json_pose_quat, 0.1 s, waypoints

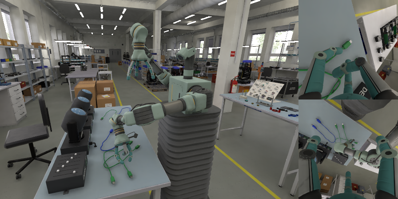R 379 56 1376, 0 0 -100, 0 100 0, 142, tips 0 -82 147, 71 41 147, -71 41 147. L 488 195 921, -14 63 -76, -17 74 65, 36, tips 0 -28 102, 21 -13 147, -21 -12 147. Base. Camera 574 932 1505, -27 -92 -29, -96 28 1
{"right": {"position": [0.379, 0.056, 1.376], "rotation": [0.002, -0.001, -1.000, 0.000], "gripper": 0.142, "thumb": [0.000, -0.082, 0.147], "index": [0.071, 0.041, 0.147], "middle": [-0.071, 0.041, 0.147]}, "left": {"position": [0.488, 0.195, 0.921], "rotation": [0.037, 0.106, -0.932, -0.344], "gripper": 0.036, "thumb": [0.000, -0.028, 0.102], "index": [0.021, -0.013, 0.147], "middle": [-0.021, -0.012, 0.147]}, "base": [0.000, 0.000, 0.000]}

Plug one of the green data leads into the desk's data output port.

{"left": {"position": [0.484, 0.217, 0.901], "rotation": [0.036, 0.105, -0.933, -0.344], "thumb": [0.000, -0.028, 0.101]}, "base": [0.000, 0.001, 0.000]}
